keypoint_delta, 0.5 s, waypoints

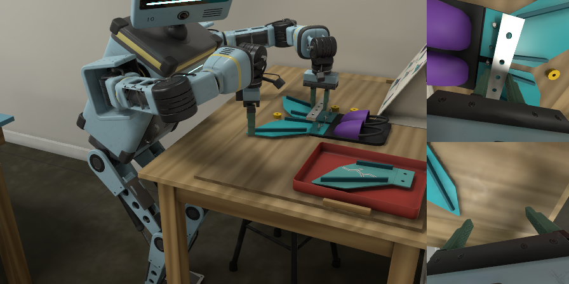R 97 582 1303, 0 100 0, -4 0 -100, 110. L 353 624 1527, 0 100 -1, -89 0 45, 32. Base. Camera 703, -1 44 90, 100 3 0

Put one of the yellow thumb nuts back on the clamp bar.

R500500501499500495500500504 L517507481528500486472500515 B500500500
